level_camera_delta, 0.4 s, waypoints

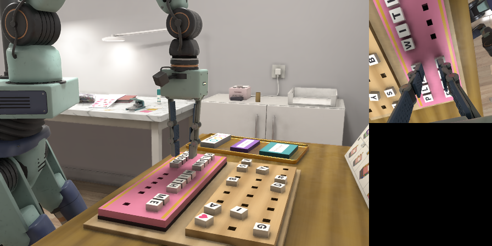R -1 228 837, 0 100 0, -92 0 39, 31. Base. Camera 307, 0 20 98, 100 0 0

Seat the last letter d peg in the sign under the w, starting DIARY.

R637505413500519500500
